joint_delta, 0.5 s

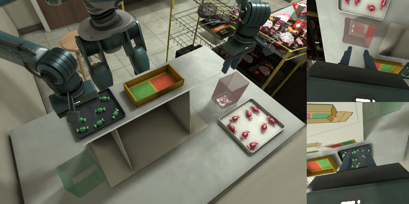R joints 101 60 -109 98 94 -79 40, 470 -326 166, 1 0 -100, -6 -100 0, 36. L joints 83 31 -83 70 -96 91 33, 571 204 164, -1 -1 -100, -9 -100 1, 36. Torso joints 425. Base. Camera 824 -334 652, -48 35 -81, 58 82 1

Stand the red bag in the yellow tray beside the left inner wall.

R490471530192539446223500 L517460500323496495356500 T504 B500500500
